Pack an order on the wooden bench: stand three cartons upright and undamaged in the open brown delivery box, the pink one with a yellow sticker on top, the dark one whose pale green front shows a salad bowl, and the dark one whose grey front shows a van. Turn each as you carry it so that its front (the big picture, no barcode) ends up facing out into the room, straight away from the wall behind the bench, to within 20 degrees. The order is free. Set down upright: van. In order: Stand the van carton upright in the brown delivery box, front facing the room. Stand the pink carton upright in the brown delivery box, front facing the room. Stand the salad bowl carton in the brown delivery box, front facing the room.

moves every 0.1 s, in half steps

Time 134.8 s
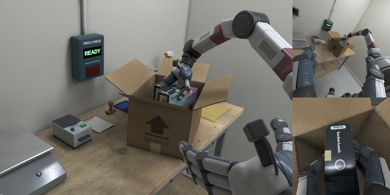C523 R539617527462579451421500561055t500462645i523534647m500534647r477534647e597531497 L539555338489512599591461514126t500576645i523426647m500426647r477426647e611535239

R505548498
R502536501
R500522500
R500512500
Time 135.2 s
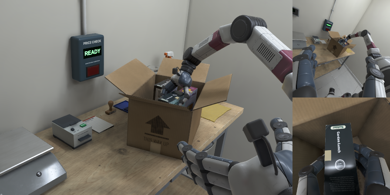C523 R539624527462579451421500561055t500462645i523534647m500534647r477534647e597535499 L539555338489512599591461514126t500576645i523426647m500426647r477426647e611535239

R500504500
R500500500
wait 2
R500500500t500509498i500495499m500495499r500495499
Rt500499500i500499500m500499500r500499500
Rt500499500i500502500m500501500r500502500
Rt500498500i500503500m500503500r500503500
Rt500497500i500504500m500504500r500504500
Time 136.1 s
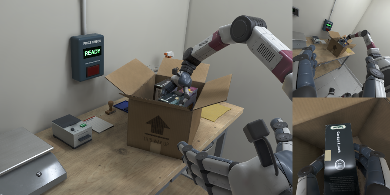C523 R539624527462579451421500561059t500460645i523536647m500536647r477536647e597536499 L539555338489512599591461514126t500576645i523426647m500426647r477426647e611535239

Rt500494500i500507500m500508500r500507500
Rt500496500m500506500
hold
hold
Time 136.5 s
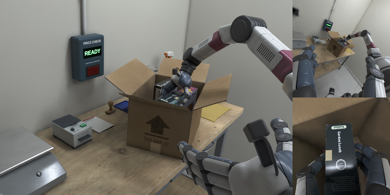C523 R539624527462579451421500561069t500455645i523542647m500543647r477542647e597536499 L539555338489512599591461514126t500576645i523426647m500426647r477426647e611535239

R502478501
R501456503
R503434504e498464478
R505420503t500496500i500504500m500504500r500504500e489458469
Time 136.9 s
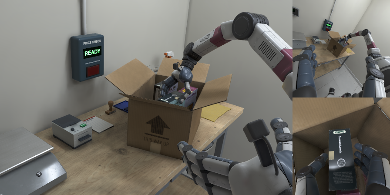C523 R540616528462579451421500562070t500455645i523543647m500543647r477543647e597531497 L539555338489512599591461514126t500576645i523426647m500426647r477426647e611535239

R510408503t500488500i500513500m500513500r500513500e492452464
R514404499t500479500i500520500m500520500r500519500e491454461
R522404489500500500500t500474499i500520500m500520500r500524499e490448451
R527408476t500481500i500516500m500516500r500519499e489444444
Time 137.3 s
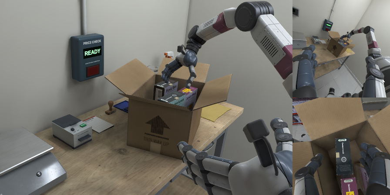C523 R543597528462579452421499562107t500437645i523562647m500562647r477562647e595521488 L539555338489512599591461514126t500576645i523426647m500426647r477426647e611535239

R530412461r500512499e487442436
R534420454i500507500m500507500e495444434
R533434452t500496499e492452434
R529448454e494462443
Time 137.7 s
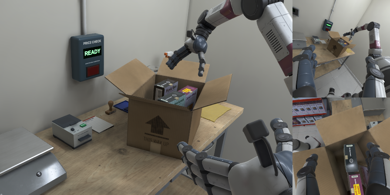C523 R549580519461579452422499562126t500426645i523574647m500574647r477574646e594509474 L539555338489512599591461514126t500576645i523426647m500426647r477426647e611535239

R522464464t500498500e500472457
R517476473
R510488485
R505496496
